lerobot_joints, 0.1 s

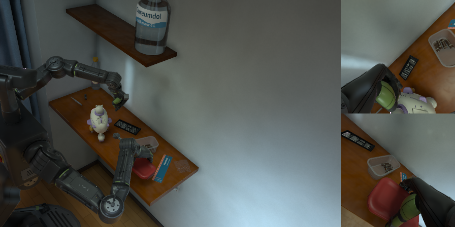R joints 48 71 -42 120 60 -75 41, 457 -314 84, -3 0 -100, 100 5 -3, 95, tips 14 -12 123, 21 97 125, 4 98 125, -12 98 122, -28 91 108. L joints 111 3 -103 65 92 -87 58, 544 -7 186, -30 17 -94, -95 -4 30, 0, tips 21 -44 80, 17 -48 124, 6 -44 74, -10 -40 66, -23 -39 60. Torso joints 354. Base. Camera -286 -1063 1271, 61 49 -62, 71 -69 14
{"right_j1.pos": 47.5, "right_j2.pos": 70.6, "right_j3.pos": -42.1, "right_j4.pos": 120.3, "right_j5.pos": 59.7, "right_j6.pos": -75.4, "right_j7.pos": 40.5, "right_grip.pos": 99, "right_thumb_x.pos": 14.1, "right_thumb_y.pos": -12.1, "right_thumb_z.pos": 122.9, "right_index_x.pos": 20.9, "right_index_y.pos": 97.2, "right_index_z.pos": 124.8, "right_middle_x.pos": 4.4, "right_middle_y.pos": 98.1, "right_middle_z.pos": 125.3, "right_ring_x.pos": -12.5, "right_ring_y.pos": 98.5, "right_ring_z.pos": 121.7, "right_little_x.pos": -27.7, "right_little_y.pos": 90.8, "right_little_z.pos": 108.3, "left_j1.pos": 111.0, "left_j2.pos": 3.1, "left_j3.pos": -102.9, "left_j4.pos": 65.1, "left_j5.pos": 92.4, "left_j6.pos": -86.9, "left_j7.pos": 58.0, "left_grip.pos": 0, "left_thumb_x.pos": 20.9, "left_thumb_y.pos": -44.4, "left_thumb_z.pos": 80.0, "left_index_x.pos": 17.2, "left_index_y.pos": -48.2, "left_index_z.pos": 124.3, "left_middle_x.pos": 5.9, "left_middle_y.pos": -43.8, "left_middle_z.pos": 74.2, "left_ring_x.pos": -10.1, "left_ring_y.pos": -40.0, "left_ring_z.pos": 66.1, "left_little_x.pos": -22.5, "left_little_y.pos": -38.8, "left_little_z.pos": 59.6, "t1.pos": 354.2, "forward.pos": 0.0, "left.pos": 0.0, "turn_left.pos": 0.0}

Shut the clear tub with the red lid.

{"right_j1.pos": 58.3, "right_j2.pos": 60.8, "right_j3.pos": -44.5, "right_j4.pos": 107.6, "right_j5.pos": 69.7, "right_j6.pos": -80.9, "right_j7.pos": 19.3, "right_grip.pos": 83, "right_thumb_x.pos": 13.2, "right_thumb_y.pos": 30.0, "right_thumb_z.pos": 127.1, "right_index_x.pos": 20.7, "right_index_y.pos": 73.3, "right_index_z.pos": 125.3, "right_middle_x.pos": 4.4, "right_middle_y.pos": 82.8, "right_middle_z.pos": 125.0, "right_ring_x.pos": -12.3, "right_ring_y.pos": 92.8, "right_ring_z.pos": 122.5, "right_little_x.pos": -27.8, "right_little_y.pos": 90.7, "right_little_z.pos": 108.3, "left_j1.pos": 110.9, "left_j2.pos": 3.1, "left_j3.pos": -102.9, "left_j4.pos": 65.1, "left_j5.pos": 92.3, "left_j6.pos": -86.8, "left_j7.pos": 57.9, "left_grip.pos": 0, "left_thumb_x.pos": 20.9, "left_thumb_y.pos": -44.4, "left_thumb_z.pos": 79.8, "left_index_x.pos": 16.9, "left_index_y.pos": -48.4, "left_index_z.pos": 125.0, "left_middle_x.pos": 5.9, "left_middle_y.pos": -43.8, "left_middle_z.pos": 74.1, "left_ring_x.pos": -10.0, "left_ring_y.pos": -40.6, "left_ring_z.pos": 66.7, "left_little_x.pos": -22.6, "left_little_y.pos": -39.0, "left_little_z.pos": 60.3, "t1.pos": 354.8, "forward.pos": 0.0, "left.pos": -0.2, "turn_left.pos": 0.0}
